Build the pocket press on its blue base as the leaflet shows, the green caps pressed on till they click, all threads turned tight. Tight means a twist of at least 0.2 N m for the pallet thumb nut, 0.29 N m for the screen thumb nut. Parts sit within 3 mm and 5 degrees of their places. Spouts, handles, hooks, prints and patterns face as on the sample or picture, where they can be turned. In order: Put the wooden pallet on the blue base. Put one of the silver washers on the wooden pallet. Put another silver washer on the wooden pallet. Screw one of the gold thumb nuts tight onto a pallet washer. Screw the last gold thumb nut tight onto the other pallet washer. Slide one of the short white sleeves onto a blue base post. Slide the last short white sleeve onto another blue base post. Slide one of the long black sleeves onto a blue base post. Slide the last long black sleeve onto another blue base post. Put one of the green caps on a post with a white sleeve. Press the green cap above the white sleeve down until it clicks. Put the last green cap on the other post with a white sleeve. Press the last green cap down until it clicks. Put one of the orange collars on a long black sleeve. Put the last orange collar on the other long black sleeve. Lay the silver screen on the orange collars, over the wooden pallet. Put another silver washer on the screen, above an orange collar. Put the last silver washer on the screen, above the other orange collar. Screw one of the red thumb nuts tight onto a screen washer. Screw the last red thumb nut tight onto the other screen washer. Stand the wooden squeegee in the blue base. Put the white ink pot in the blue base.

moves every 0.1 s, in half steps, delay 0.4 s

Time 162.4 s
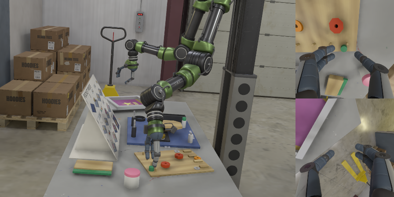C514 R468611815453586519420449532052t500465645i512534646m488534647e560556779 L515632548501600500522500402049t500533646i512468646m488468646e561551630

hold
hold
hold
L501508501t500495500i500505500m500505500
L501518501
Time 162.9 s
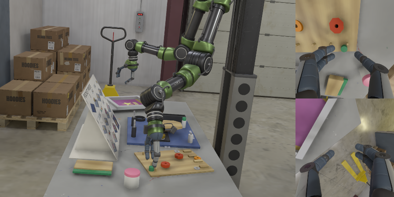C514 R468611815453586519420449532052t500465645i512534646m488534647e560556779 L515633548501600500522500402049t500533646i512468646m488468646e561551631

L500526500t500495500
L500526500t500495500i500504500m500505500
L500524500t500495500i500504500m500504500
L501522501t500495500i500504500m500504500
L501518501t500495500i500504500m500504500
L501512501t500495500i500504500m500504500
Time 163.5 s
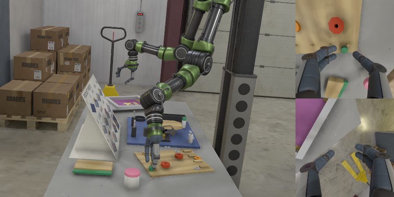C514 R468611815453586519420449532052t500465645i512534646m488534647e560556779 L515636548501600500522500402039t500528646i512472646m488472646e561550630

L501506501t500495500i500504500m500504500
Lt500495500i500504500m500504500
Lt500495500i500504500m500504500
Lt500495500i500504500m500504500
Lt500495500i500504500m500504500
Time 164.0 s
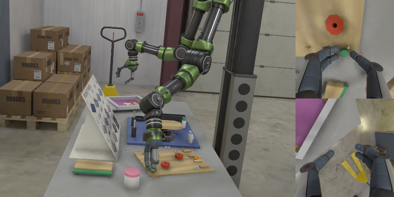C514 R468611815453586519420449532052t500465645i512534646m488534647e560556779 L515640548501600500522500402026t500521646i512478646m488478646e559549628

Lt500495500i500504500m500504500
Lt500499500i500499500m500504500
Lt500498499i500501500m500499500
Lt500495498i500503499m500502499
L503492503499498501500t500493497i500506498m500503498
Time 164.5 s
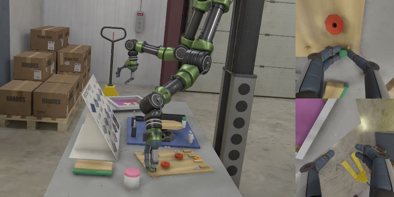C514 R468611815453586519420449532052t500465645i512534646m488534647e560556779 L515640548501600500522500402014t500514646i512483647m488484646e559549628

L504482504497496503500t500495498i500505499m500504499
L509470514493484507500
L516460527486468512500
L526462542482448516500
L534470554481432520500i500505498
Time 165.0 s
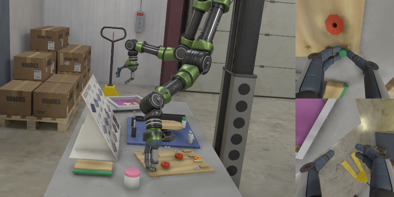C514 R468611815453586519420449532052t500465645i512534646m488534647e560556779 L515640548500600500522500403012t500512645i512483647m488484646e559549628

L538478561481420523500t500495498i500506498m500504498
L540486566485416524500t500494498m500505498
L541488567489414526500
L541490567494414527500m500504499
L541490567495412528500
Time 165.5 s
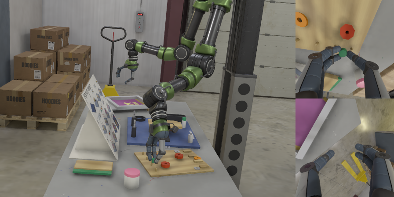C514 R468611815453586519420449532052t500465645i512534646m488534647e560556779 L518633554493599490549494413012t500512645i512483647m488485647e566554638

L541490567499412530500
L541490567502414530500
L541490567505414530500
L541490567508414530500
L541490567509414531500
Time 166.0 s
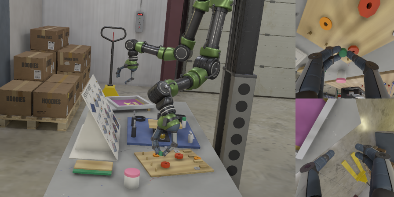C514 R468611815453586519420449532052t500465645i512534646m488534647e560556779 L526631567485596476589503454011t500512645i512483647m488485646e574558650

L541490567512416531500
L541490567515416531500
L541490567516416529500
L541490567519416529500
L541490567520414528500
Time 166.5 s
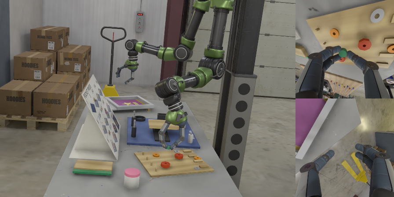C514 R468611815453586519420449532052t500465645i512534646m488534647e560556779 L533629580481593469597523510011t500512645i512483647m488485646e582559658

L541490567520414528500
L540490566522414526500
L540490566523416525500
L540490566526416522500
L540490566526416519500
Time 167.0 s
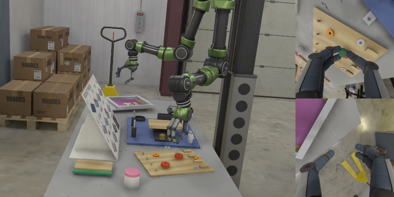C514 R468611815453586519420449532052t500465645i512534646m488534647e560556779 L541628593481593469569536563011t500512645i512483647m488485646e589558667

L540490566527414518500
L538490564527414515500
L538490564527414512500
L538490564527414509500
L538490564528414505500
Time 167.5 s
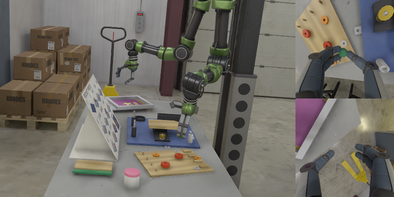C514 R468611815453586519420449532052t500465645i512534646m488534647e560556779 L548626605483595473517530594011t500512645i512483647m488485646e594557679

L537490563530414504500
L537490560530416498500
L534490557531420494500
L528492546528434491500
L521494533522450491500
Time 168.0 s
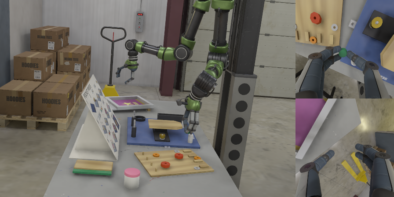C514 R468611815453586519420449532052t500465645i512534646m488534647e560556779 L556624618490598483460512591011t500512645i512483647m488485646e595553691

L515496519514468494500
hold
Lt500495498i500507497m500505498
hold
L501500499
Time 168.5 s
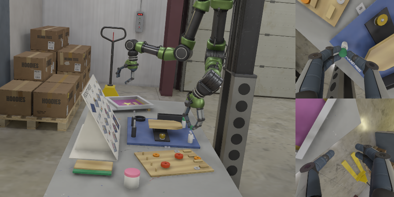C514 R468611815453586519420449532052t500465645i512534646m488534647e560556779 L561622628499600498423500564011t500512645i512483647m488485646e592550700

hold
hold
L500504497
L497508497499500499500
L496516496497500497500
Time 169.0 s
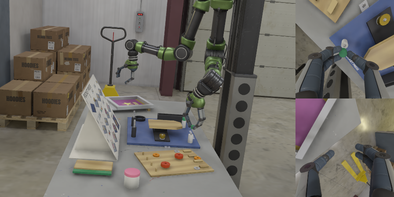C514 R468611815453586519420449532052t500465645i512534646m488534647e560556779 L562622629500600500420500560011t500513645i512484646m488485646e592550701

L493520496
L494522494497500497500
L496522496497500497500
L497520497
L500516497
L501514499
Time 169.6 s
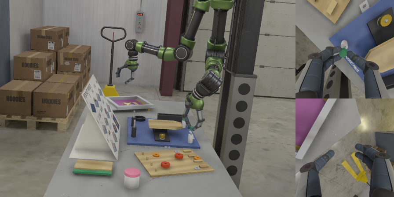C514 R468611815453586519420449532052t500465645i512534646m488534647e560556779 L561624628501600499420501560011t500513645i512484646m488485646e593550700

hold
L501506499
hold
hold
hold
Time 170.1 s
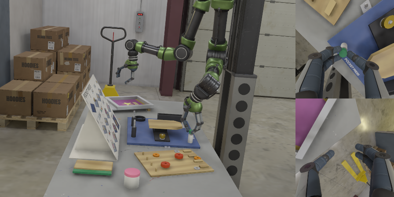C514 R468611815453586519420449532052t500465645i512534646m488534647e560556779 L560628628502600498420503560011t500513645i512484646m488485646e594550699

Lt500496499i500504499m500503499
L501498499t500499500i500501500m500501500
Lt500501500i500499500m500499500
L501496499t500502500i500498500m500498500
Lt500503500i500497500m500497500
L503496500t500504500i500496500m500496500
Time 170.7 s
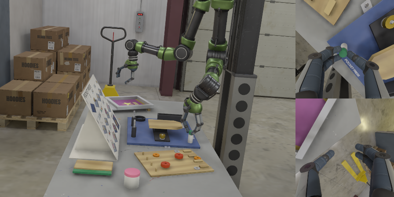C514 R468611815453586519420449532052t500465645i512534646m488534647e560556779 L560629628502600498420503560011t500513645i512484646m488485646e594550699

L503492500t500507500i500496500m500494500
L503484500i500499500m500496500
L507474496m500499500
L513468493501500501500
L522472485503500503500
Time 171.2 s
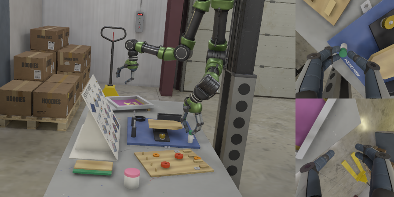C514 R468611815453586519420449532052t500465645i512534646m488534647e560556779 L560628628502600498420503560018t500516646i512480646m488482646e594550699

L529482478504500504500
L531492477
L528500480
L519506485
L513512493
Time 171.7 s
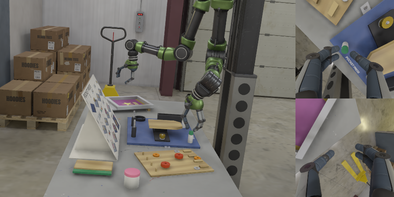C514 R468611815453586519420449532052t500465645i512534646m488534647e560556779 L561624627502600498420503560026t500522646i512479646m488479646e593550700

L506516497
L503520500
L501522499501502501500
L501524499
L503526500
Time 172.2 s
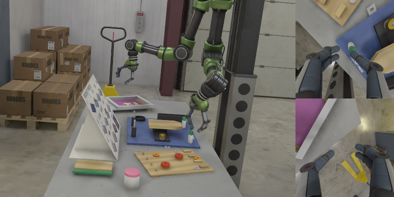C514 R468611815453586519420449532052t500465645i512534646m488534647e560556779 L566624624500600500420500560026t500522646i512479646m488479646e588552697

L504530498t500502501
L504528498
Lt500504502
Lt500505503
Lt500506504
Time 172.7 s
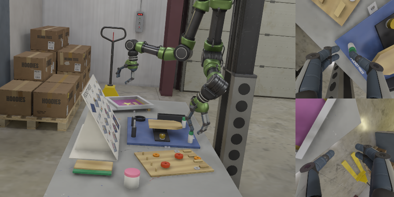C514 R468611816453586519420449532052t500465645i512534646m488534647e560556779 L566626624499600500421499561023t500519644i512479646m488479646e587552696

Lt500507504
Lt500507504
Lt500514504i500494500m500494500
L503518497t500520504i500491500m500491500
L503510497t500522504
L496498496t500522504
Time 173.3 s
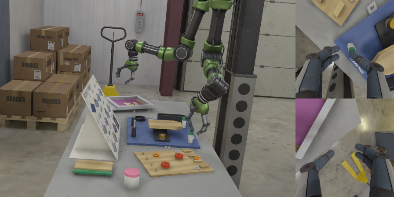C514 R468612816453586519420449532052t500465645i512534646m488534647e560556779 L566626624498600501421497561023t500519643i512479646m488479646e587552695

L486488489498498496500t500522504
L461488471t500520503i500499500
L439490448t500505500
L418498427t500491498
L405510412t500488498
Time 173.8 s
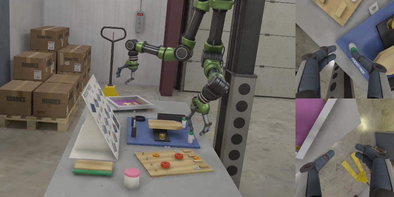C514 R468611815453586519420449532052t500465645i512534646m488534647e560557779 L566626623499600501421498561043t500531646i512471646m488471646e587552695

L395516405t500490499
L392520402
L389522402
L389522402
L390520403
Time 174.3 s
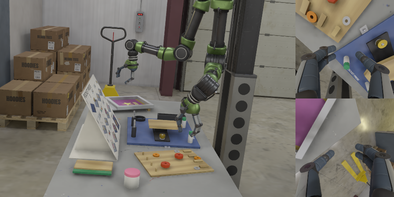C514 R468611815453586519420449532052t500465645i512534646m488534647e560556779 L553626612501600500421500561047t500535646i512470646m488470646e591556684

L396518406
L413516423
L435512441
L461506466
hold
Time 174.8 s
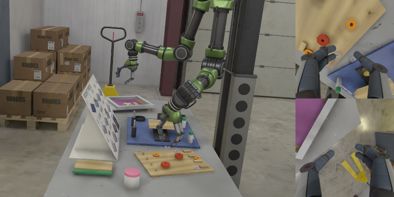C514 R467611815453586519420449532052t500465645i512534646m488534647e560556779 L531630593501600501420500561044t500531646i512470646m488470646e584559660

hold
hold
hold
hold
L503510500t500495500i500504500m500504500
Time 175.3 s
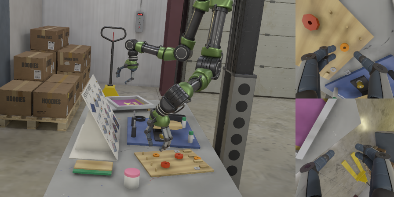C514 R468611815453586519420449532052t500465645i512534646m488534647e560556779 L520632583500600501420500561044t500531646i512470646m488470646e576557646

L503520500i500505500
L504528501t500494499m500504500
L503528503t500494499i500505500m500504500
L503526503t500495500i500505500m500504500
L501522501t500496500i500505500m500504500
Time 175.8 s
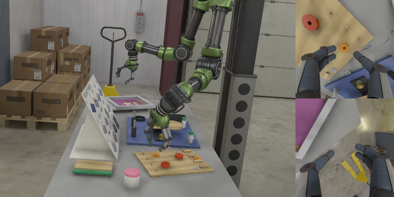C514 R468611815453586519420449532052t500465645i512534646m488534647e560556779 L520633583500600500421500561040t500529646i512472646m488472646e576557645

L501516501t500496500i500505500m500504500
L501512501t500496500i500505500m500504500
Lt500496500i500505500m500504500
Lt500496500i500505500m500504500
Lt500496500i500505500m500504500
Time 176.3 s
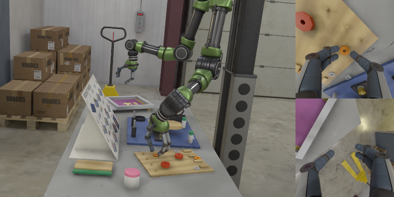C514 R468611815453586519420449532052t500465645i512534646m488534647e560556779 L520638583500600500421500561026t500522645i512479646m488478646e575557644

L503500500t500496500i500505500m500504500
Lt500496500i500505500m500504500
Lt500496500i500500499m500504500
Lt500496500m500504500
Lt500501500i500499499m500504500
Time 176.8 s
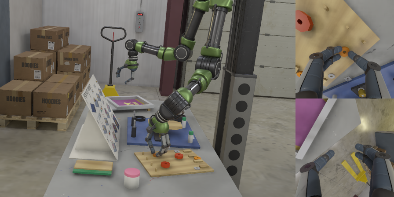C514 R468611815453586519420449532052t500465645i512534646m488534647e560556779 L520639583500600500420500561015t500516645i512486647m488483646e575557644

L501500501t500499500i500503500m500501500
L500494503t500496498i500505499m500503498
L499488510t500495498i500505499m500503498
L494476530500502500500
L486466558500504500500
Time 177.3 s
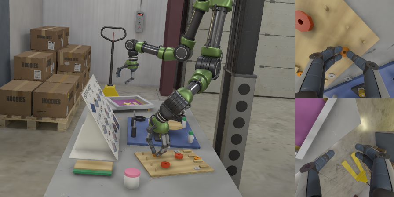C514 R468611815453586519420449532052t500465645i512534646m488534647e560556779 L520639583500600500420500561010t500513645i512486646m488487647e575557644

L477460591500506500500
L469458617500506500500
L465460632500508500500
L464460639500508500500
L462460641500508500500
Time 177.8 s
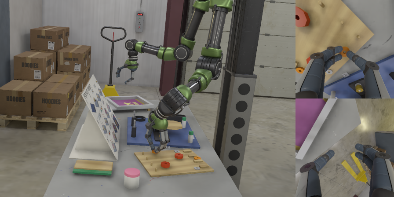C514 R468611815453586519420449532052t500465645i512534646m488534647e560556779 L519636588500600500421500562009t500513645i512486647m488487646e576557647

L462460641501508501500
L462460641501508501500
L462462641501508501500
L462462641501508501500
L462464641501508501500
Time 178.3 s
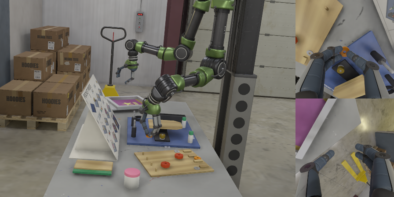C514 R468611815453586519420449532052t500465645i512534646m488534647e560556779 L511628614501600499424501565009t500513645i512486647m488487646e584559661

L462464641501508501500
L461464642501508501500
L461464640501508501500
L463466634501508501500
L469472611
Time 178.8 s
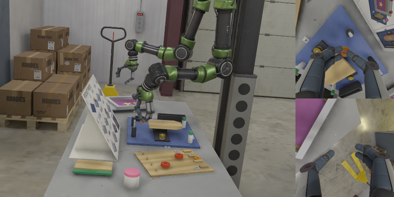C514 R468611815453586519420449532052t500465645i512534646m488534647e560556779 L504621641501600499428501569009t500513645i512486647m488487646e594558666

L476478585501504501500
L486486553
L494492527
hold
hold
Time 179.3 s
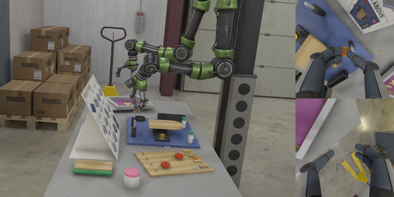C514 R468611815453586519420449532052t500465645i512534646m488534647e560556779 L497615667500600499432501573009t500513645i512486647m488487646e595558662

hold
hold
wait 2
L503498497
hold
hold
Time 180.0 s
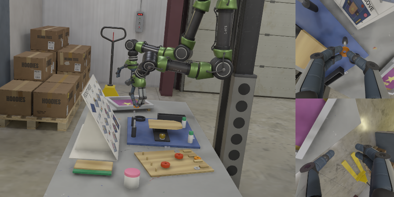C514 R468611815453586519420449532052t500465645i512534646m488534647e560556779 L495613672500600500432500573009t500513645i512486647m488487646e594558661

hold
L500504497
L497508494
L494514492500500503500
L491518489499500504500
L493522490
L496524493
L498530496
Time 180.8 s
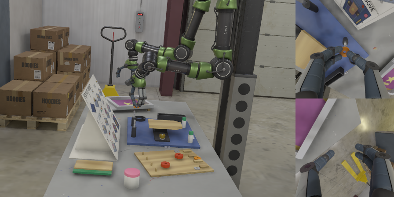C514 R468611815453586519420449532052t500465645i512534646m488534647e560556779 L495614671500600500432500573009t500513645i512486647m488487646e593558661

L501538499
L501544499
L503544500
L503536500
L504526498
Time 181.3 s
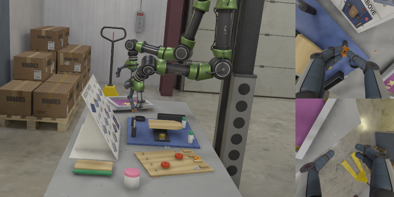C514 R468611815453586519420449532052t500465645i512534646m488534647e560556779 L493618670498600499432500573009t500513645i512486647m488487646e593558662

hold
hold
hold
L503500500
Lt500501499i500500499m500498500
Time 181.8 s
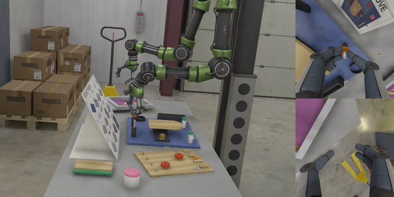C514 R468611815453586519420449532052t500465645i512534646m488534647e560556779 L493626670498600499432500573010t500513645i512486647m488487646e592559661

L503498500t500511500i500490500m500490500
L501496499t500517501i500484500m500484501
L501490499t500516501m500485501
L501482499i500490500
L503466497m500496500
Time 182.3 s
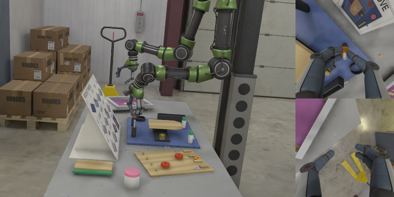C514 R468611815453586519420449532052t500465645i512534646m488534647e560556779 L493626670498600499432500573010t500513645i512486647m488487646e592559661

L507450490i500498500
L516446469
L528452441500498500500
L542470410500496500500
L551488389500494500500
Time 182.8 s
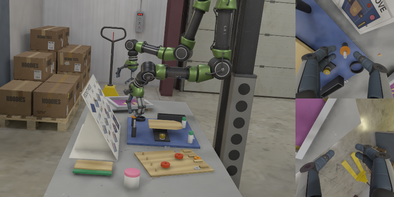C514 R468611815453586519420449532052t500465645i512534646m488534647e560556779 L493624669498600499432500573043t500531646i512470647m488470647e592559661

L561506376500492500500
L566516373501488499500
L569520373501484499500
L574522374499480499500
L579524377499474499500
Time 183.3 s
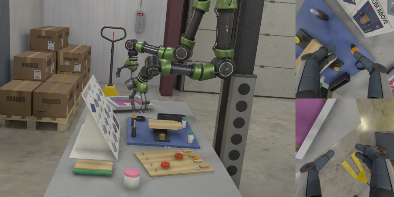C514 R468611815453586519420449532052t500465645i512534646m488534647e560556779 L498616658498600499431499572044t500531646i512470647m488470647e596558664

L584524378499470499500
L588524382499462499500
L592524386499456499500
L597524390500450497500
L602524393500444497500
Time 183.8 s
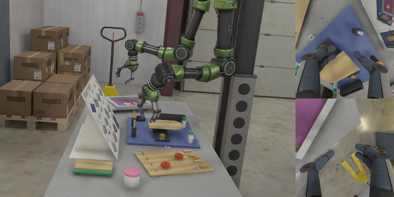C514 R468611815453586519420449532052t500465645i512534646m488534647e560556779 L511620633498600500424499564044t500531646i512470647m488470647e597558670

L607524397500438497500
L611524401499434499500
L615524405500428497500
L617524407500426497500
L615524411500422497500
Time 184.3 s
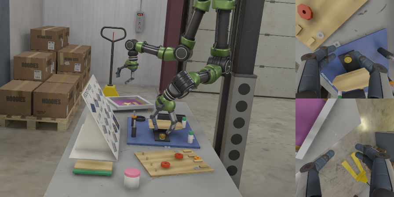C514 R468611815453586519420449532052t500465645i512534646m488534647e560556779 L528624611499600500408498540044t500531646i512470647m488470647e594557675

L613522417500424497500
L596518431499434499500
L574514449499450499500
L546510469499468499500
hold
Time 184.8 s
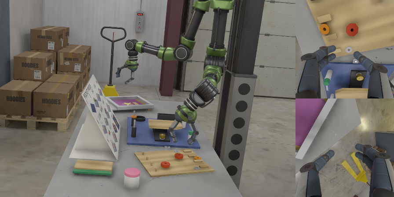C514 R468611815453586519420449532052t500465645i512534646m488534647e560556779 L550629593499600501400499494044t500531646i512470647m488470647e588558675

hold
hold
hold
hold
L501510499499500499500t500495500i500505500m500505500
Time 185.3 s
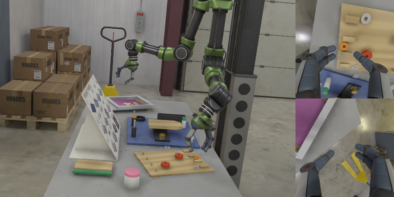C514 R468611815453586519420449532052t500465645i512534646m488534647e560556779 L563632583499600501407499463044t500531646i512470647m488470647e585558673

L501520499
L501528499t500495500i500505500m500505500
L503528500t500495500i500505500m500505500
L503526500t500495500i500505500m500505500
L503522500t500495500i500505500m500505500
L501518499t500495500i500505500m500505500
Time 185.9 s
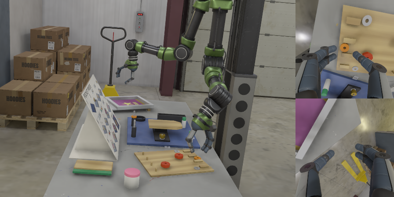C514 R468611815453586519420449532052t500465645i512534646m488534647e560556779 L563633583500600500408500462038t500528646i512473647m488473647e585558673

L501514501t500495500i500505500m500505500
Lt500495500i500505500m500505500
Lt500495500i500505500m500505500
Lt500495500i500505500m500505500
Lt500495500i500505500m500506500
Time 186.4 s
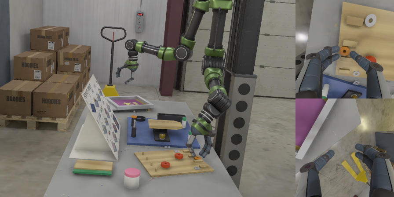C514 R468611815453586519420449532052t500465645i512534646m488534647e560556779 L564638582500600500408500462024t500521646i512480647m488480647e585558672

Lt500495500i500505500m500506500
Lt500495500i500500499m500500499
Lt500498499i500502499m500503499
Lt500495497i500505498m500505498
Lt500495497m500506498
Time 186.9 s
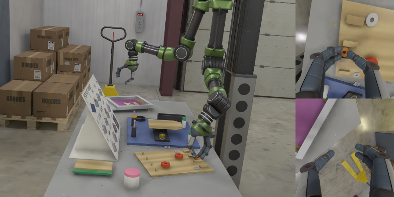C514 R468611815453586519420449532052t500465645i512534646m488534647e560556779 L563639582500600500408500462010t500513646i512486647m488487647e585558672

L500496500
L497488503500502500500
L481474515500506500500
L462464531500512500500
L436460550500520500500
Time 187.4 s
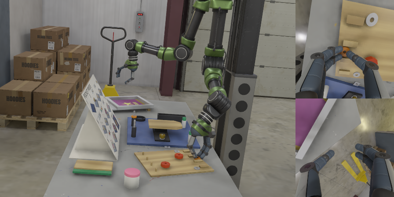C514 R468611815453586519420449532052t500465645i512534646m488534647e560556779 L563639583500600500408500462008t500512645i512487647m488487647e585558672

L417458564500526500500
L401460577500530500500
L394460582500532500500
L393462583501532501500
L393462583501532501500
